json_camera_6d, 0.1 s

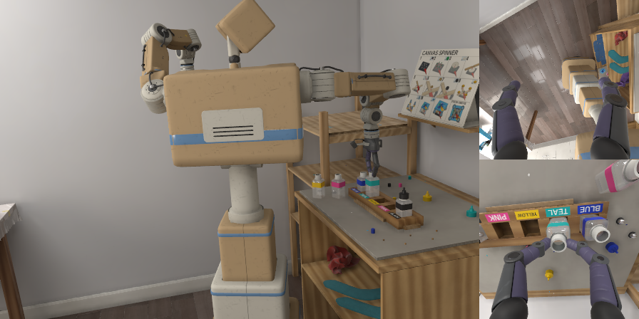R 542 52 1799, 9 97 23, -8 -23 97, 21, tips 0 -20 145, 0 18 146. L -215 -240 1952, 8 97 24, 99 -4 -16, 126, tips 0 75 146, 0 -74 147. Base. Camera 679, -8 -97 -24
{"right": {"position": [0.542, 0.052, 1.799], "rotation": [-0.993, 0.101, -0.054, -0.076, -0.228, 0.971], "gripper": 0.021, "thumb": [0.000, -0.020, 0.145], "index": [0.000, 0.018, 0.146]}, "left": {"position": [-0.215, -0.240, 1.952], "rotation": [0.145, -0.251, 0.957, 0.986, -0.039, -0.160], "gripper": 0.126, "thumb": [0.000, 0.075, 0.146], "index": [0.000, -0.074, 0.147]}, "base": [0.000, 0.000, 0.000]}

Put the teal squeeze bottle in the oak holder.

{"right": {"position": [0.543, 0.064, 1.802], "rotation": [-0.993, 0.102, -0.054, -0.076, -0.229, 0.970], "gripper": 0.006, "thumb": [0.000, -0.009, 0.142], "index": [0.000, 0.003, 0.140]}, "left": {"position": [-0.215, -0.240, 1.952], "rotation": [0.145, -0.252, 0.957, 0.986, -0.040, -0.160], "gripper": 0.126, "thumb": [0.000, 0.075, 0.146], "index": [0.000, -0.074, 0.147]}, "base": [0.000, 0.000, 0.000]}
